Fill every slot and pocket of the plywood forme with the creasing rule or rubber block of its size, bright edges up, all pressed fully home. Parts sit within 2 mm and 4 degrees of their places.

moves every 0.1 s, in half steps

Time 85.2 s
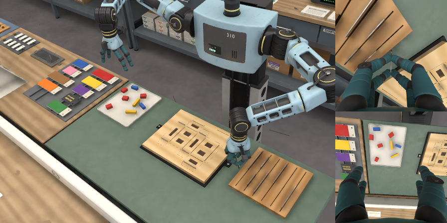C543 R421709558500600500582500443112t519434631i519566631m481566631r481434631e441658632 L536765462500600504402501483000t518506629i519494630m481494630r481505631e608685467

L373498539502442502500e383498482
L373498539503442504500e379500491
L375498539503444504500
L390498534501444504500
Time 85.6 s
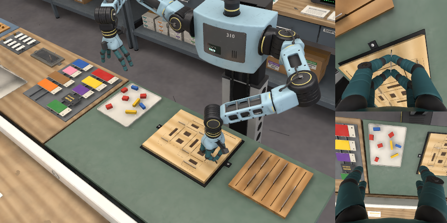C543 R421709558500600500582500443112t519434631i519566631m481566631r481434631e441658632 L513765469498600506414501450000t518506629i519494630m481494630r481505631e587685465

L410500528501444504500
L436506520501452504500
L459514511501462504500t500481489
L481512505501478504500
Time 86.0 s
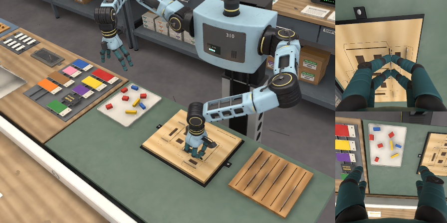C543 R421709558500600500582500443112t519434631i519566631m481566631r481434631e441658633 L500766473495600506432501427000t518506629i519494630m481494630r481505631e575687466

hold
L500500500498496502500
hold
hold
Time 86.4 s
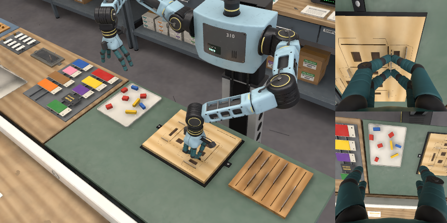C543 R421709558500600500582500443112t519434631i519566631m481566631r481434631e441659633 L498767473494600505436500423000t518506629i519494630m481494630r481505631e575687467

hold
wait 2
L504500499
L506500499
hold
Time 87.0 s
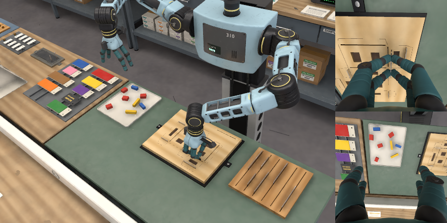C543 R421709558500600500582500443112t519434631i519566631m481566631r481434631e441659633 L499767473494600505436500423000t518506629i519494630m481494630r481505631e575687467

hold
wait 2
L505502503
L505506505
L507510507500498500500
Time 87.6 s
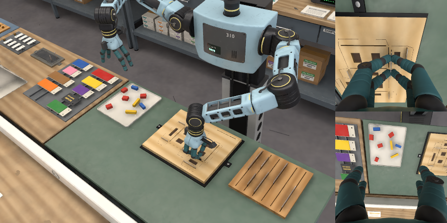C543 R421709558500600500582500443112t519434631i519566631m481566631r481434631e441659633 L499768473494600505436500423000t518506629i519494630m481494630r481505631e575687466

L507510507
L507510507502496500500
L505510505
L505510503
